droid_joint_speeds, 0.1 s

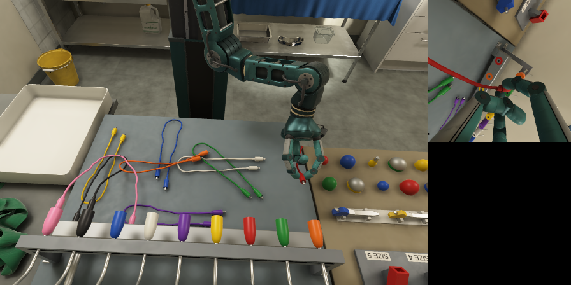R joints -53 12 95 -14 -96 50, 457 293 991, 85 0 -53, 53 1 85, 22, tips 0 30 106, 12 7 150, -12 7 149. Torso joints 824. Base. Camera 780 68 1526, -61 0 -79, -3 100 3

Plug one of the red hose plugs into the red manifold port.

[0.49, 0.67, -1.37, 0.55, 0.26, -0.31, 0.96, 0.000, 0.000, 0.000, 0.000, 0.000, 0.000, 0.000, 0.000, 0.000, 0.000, 0.000, 0.000, 0.00]
